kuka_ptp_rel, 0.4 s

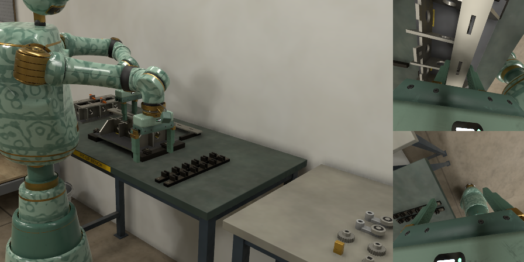R joints 82 -20 79 108 -38 -124 17, 392 -446 188, 0 0 -100, -86 -50 0, 110. L joints 87 40 -98 125 -132 100 0, 353 140 126, 0 0 -100, -81 -59 -1, 40. Torso joints 408. Base. Camera 267 -1600 650, 20 93 -32, 98 -20 3

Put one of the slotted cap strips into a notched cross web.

L: PTP_REL {A1 -1.12, A2 -0.18, A3 -0.65, A4 -0.55, A5 -1.02, A6 -0.95, A7 0.31}
L: GRIP(0.6)
